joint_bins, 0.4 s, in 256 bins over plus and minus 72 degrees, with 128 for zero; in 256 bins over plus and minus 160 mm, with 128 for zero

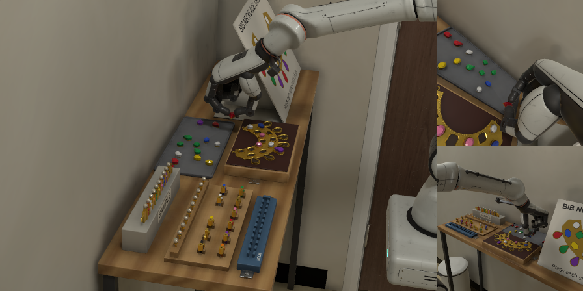R joints 5 -5 114 -23 39 -6, 602 -71 910, 0 -17 -99, 100 -7 1, 0, tips 24 50 154, 26 81 156, 9 63 94, -14 59 84, -31 58 76. Torso joints 319. Base. Camera 338 1573 1685, 16 -87 -46, -98 -19 4

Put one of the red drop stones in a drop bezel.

121 116 137 85 158 186 0 128 128 128 128 128 128 128 128 128 128 128 128 128 128 128 128 128 128 128
